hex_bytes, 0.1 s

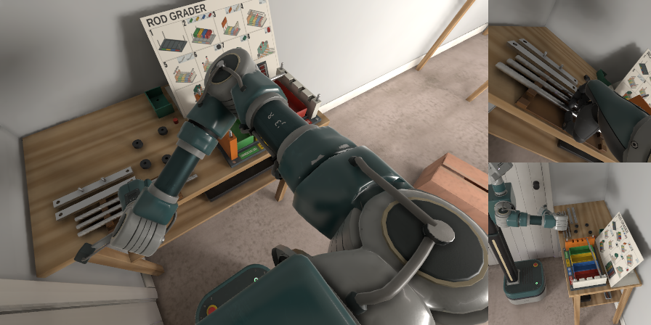R -281 560 211, -13 97 20, -52 -24 82, 1, tips 17 34 106, 19 57 106, 7 44 69, -10 40 61, -21 40 55. Base. Head -32 59. Camera 564, 0 85 52, 100 0 0

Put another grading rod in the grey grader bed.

800800800800800800FFF800800800800800800800800800800800800800800800800800800800800
